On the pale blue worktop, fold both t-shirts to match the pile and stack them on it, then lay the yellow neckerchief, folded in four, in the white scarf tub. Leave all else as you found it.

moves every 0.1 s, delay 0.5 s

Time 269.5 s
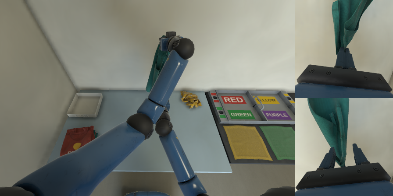C551 R516639376493501600400500493052e553658247 L523585413477531592403501476003e497609304 E500550

hold
hold
hold
hold
hold
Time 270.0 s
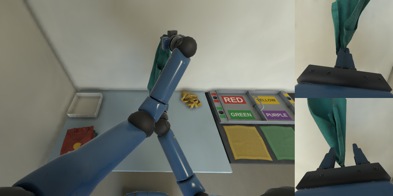C551 R515639377494500600400500494052e553658248 L523584413476531592403501475003e497608305 E500550

hold
hold
hold
hold
hold
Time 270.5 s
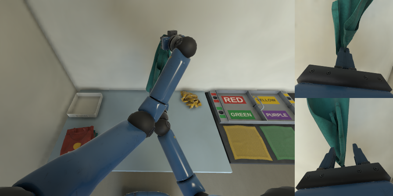C551 R515639377494500600400500494052e553657248 L523584413476531592403501475003e497608304 E500550

hold
hold
hold
hold
hold
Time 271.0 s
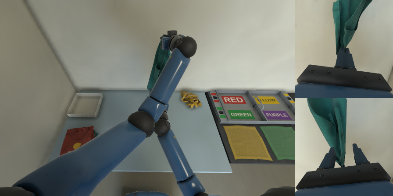C551 R515639377494500600400500494052e553657248 L523584413476531592403501475003e497608304 E500550

hold
hold
hold
hold
hold
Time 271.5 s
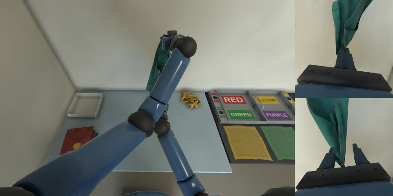C551 R515639377494500600400500494052e553657248 L523584413476531592403501475003e497608305 E500550

hold
hold
hold
hold
hold
